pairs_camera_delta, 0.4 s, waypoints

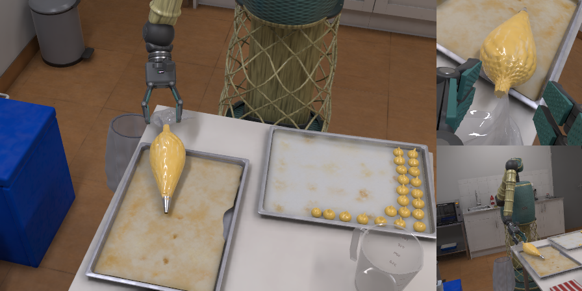R -148 -76 1537, 6 100 -7, -99 5 -9, 70. Camera 1975, 2 -71 -71

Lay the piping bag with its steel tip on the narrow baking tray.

position x=-1 y=-15 z=-7
